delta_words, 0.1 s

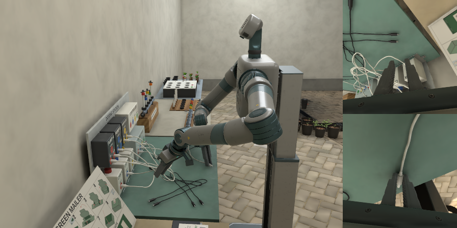R 192 873 1713, 17 97 -17, 72 0 70, 13. L -72 693 1283, -43 81 39, -66 0 -75, 25. Base. Camera 887, -1 31 95, 100 3 0

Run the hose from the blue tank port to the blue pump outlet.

R left 7 up 30 near 2 cw 3 tipright 1 close 13 L right 0 B500500500
